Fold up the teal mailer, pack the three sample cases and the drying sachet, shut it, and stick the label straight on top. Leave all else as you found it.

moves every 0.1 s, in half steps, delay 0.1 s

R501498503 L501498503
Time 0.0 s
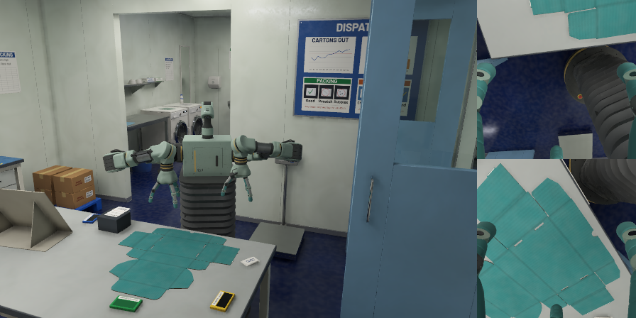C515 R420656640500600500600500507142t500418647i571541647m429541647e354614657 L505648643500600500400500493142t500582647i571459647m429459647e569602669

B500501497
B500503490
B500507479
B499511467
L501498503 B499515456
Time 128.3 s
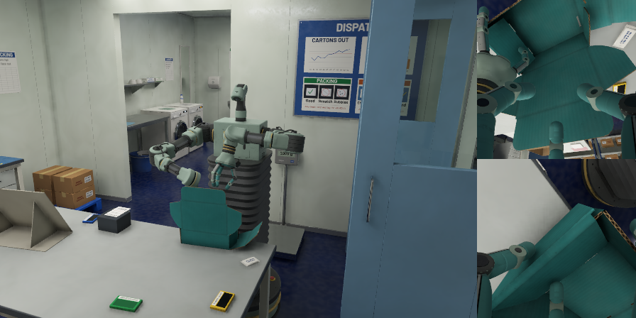C515 R447689642500600500600500502098t500464647i586545639m468519647e400615692 L482635631475593474593515465056t500535646i531482647m469482647e565585638

Ri498501501 L493586506512596466500
Ri494502503 L489578500511584468500
Ri494501503 L492552499
L496526500505530489500
Ri498500501
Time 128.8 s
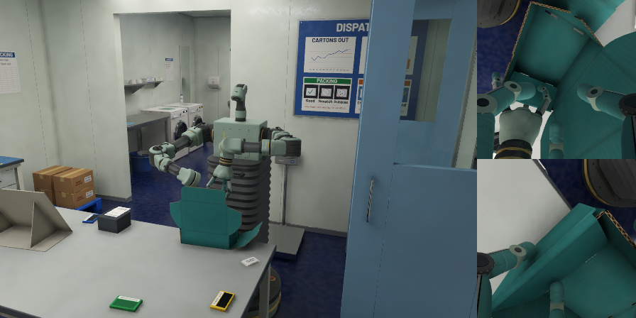C515 R447689642500600500600500502096t500464647i582547640m468519647e400615692 L480648632483598490568504426056t500535646i531482647m469482647e561589637

hold
hold
hold
L497508501502510496500
L496518498501520492500
L494526498503528488500
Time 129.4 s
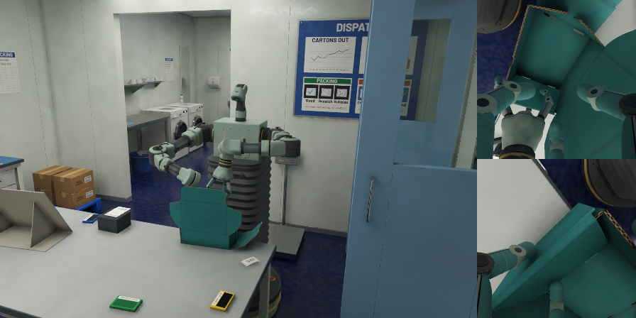C515 R447689642500600500600500502096t500464647i582547640m468519647e399615692 L480649632484598492565504424056t500535646i531482647m469482647e560589637

L493534497503534486500
L492558494504546480500
L490586494505558476500
L492606494505554476500
L493612497505542483500
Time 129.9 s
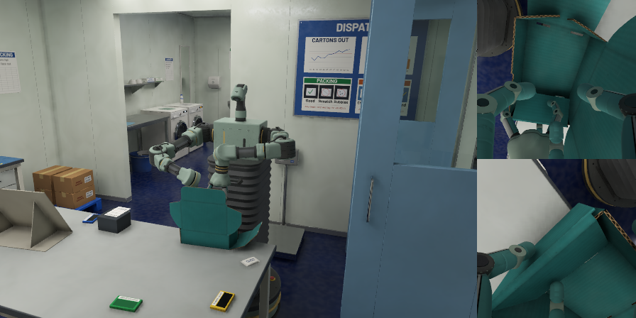C515 R447689642500600500600500502096t500464647i582547640m468519647e400615692 L479660630494600498542500409056t500535646i531482647m469482647e551593636

L496614500
L499614502500512496500
L501614503
L504612502
L501604503
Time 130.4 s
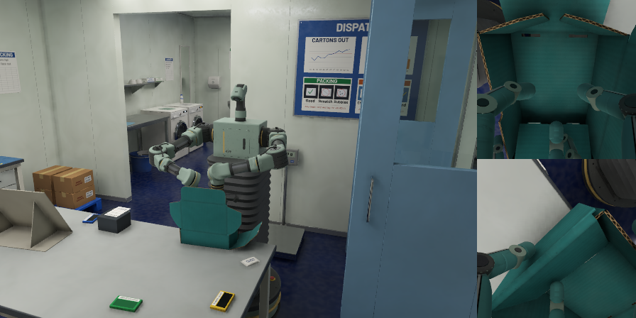C515 R447689642500600500600500502096t500464647i582547640m468519647e399615692 L479682630500600500529500404056t500535646i531482647m469482647e546605637

L501594503500500500500
L501574503
L501556503
L501540503
L501532503
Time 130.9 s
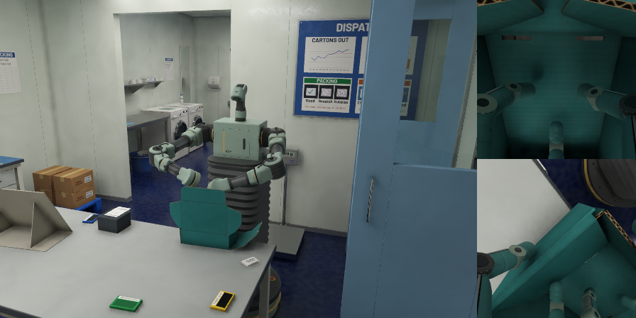C515 R447689642500600500600500502096t500464647i582547640m468519647e399615692 L479698630500600500529500404056t500535646i531482647m469482647e544615639

L501520503
Lm499500500
hold
Li499499501
Lm498499501
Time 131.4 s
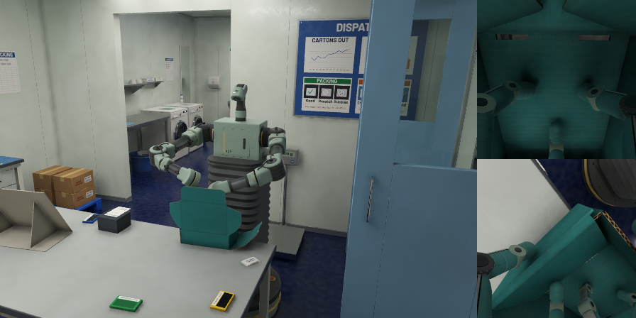C515 R447689642500600500600500502096t500464647i582547640m468519647e400615692 L478699630500600500529500404056t500535646i532482646m470482646e544616639

Lt500501501
R500498500500496500500 Li498499501
R497498503500478500500
R494498504500458500500
R490498504500440500500 Lt500502501m497499502
R490498504500430500500
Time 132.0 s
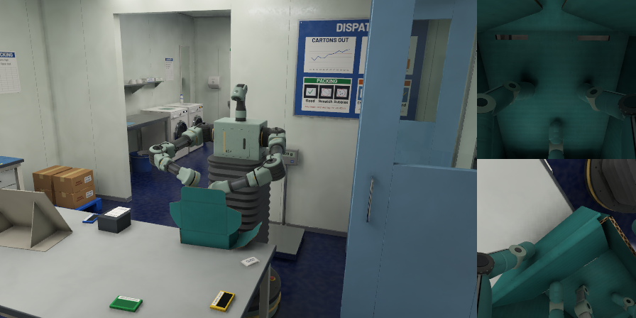C515 R446689642500600500598500518096t500464647i582547640m467519647e399614692 L478699630500600500529500404055t500535646i532482646m470482646e544616639

R487498505500426500500 Li498500502
R485498505500426500500
R484500507500426500500 Lt500503501
R484500507500430500500 Li497499501m496499501
R488500504500448500500
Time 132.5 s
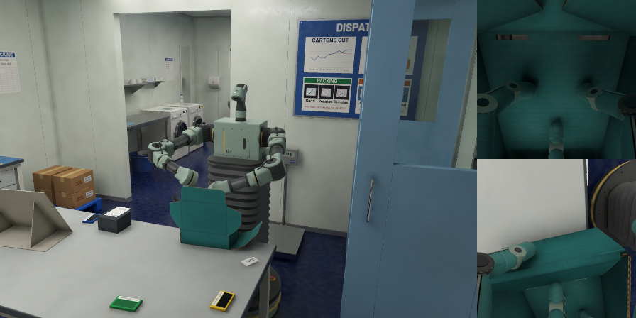C515 R444689643500600500579500561096t500464647i582547640m466518647e397611692 L478699630500600500529500404055t500535647i532482647m470482647e544616639

R492498503500468500500 Lt500503500
hold
hold
hold
Lm496499502
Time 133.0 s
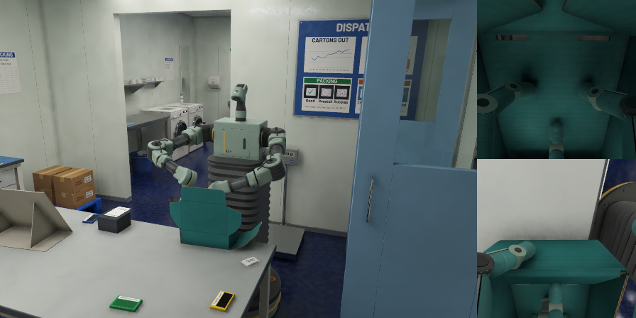C515 R443688643500600499570500572097t500464647i582547640m466518647e397610693 L478699630500600501529500404056t500537647i531482647m469482646e544616639

R500500500t500505500i486492506m502500499
R499506502t500511500i479488506
R497510501t500508500
R498514499t500499500i486492502m501500500 Lt500500501m495498502
R499516497i488494500m501501500
R498518495i489494500
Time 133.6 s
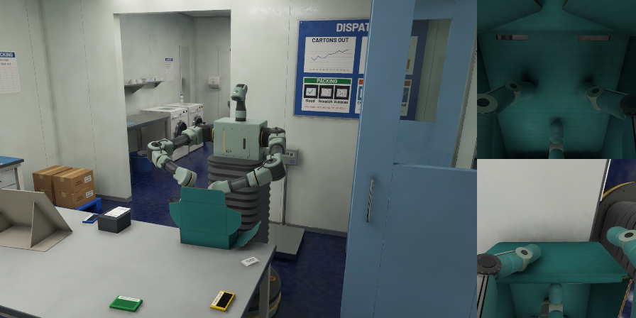C515 R442690643500600499570500572076t500468647i558533647m466519647e397611693 L478699630500600500529500404057t500537647i531482647m470482647e544616639

R497520492i489494500
R494520489i489494500 Lt500500499
R495520487i489494500m500499500 Lm494499501
R495520487i489494500
R494518489i490494500m500499500 Lt500499500
